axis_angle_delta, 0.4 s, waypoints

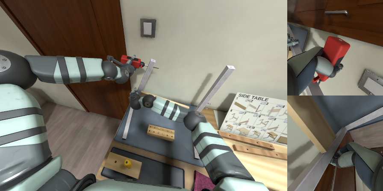R 617 116 215, 99 10 8, 4 35 -94, 0, tips 13 33 105, 14 44 106, 5 37 62, -8 34 55. L 661 110 430, 87 -34 35, -43 -20 88, 9, tips 18 -27 101, 18 -51 104, 4 -46 101, -10 -53 101. Base. Head 6 48. Camera 134 9 699, 67 6 -74, 10 -100 0

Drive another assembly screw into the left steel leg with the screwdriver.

right position: 0.0 0.0 0.0; thumb: 0.1 1.4 -0.6; index: 0.2 -1.2 -0.6; middle: 0.0 0.0 -0.4; ring: 0.0 0.0 -0.3
left position: 0.0 0.0 0.1; rotation: 0.25 0.97 0.00 0.2; gripper: 0.0; thumb: 0.3 -3.5 -1.8; index: -0.3 3.3 -1.7; middle: 0.0 0.3 -0.1; ring: 0.1 0.5 -0.1
base: 0.0 0.0 0.0
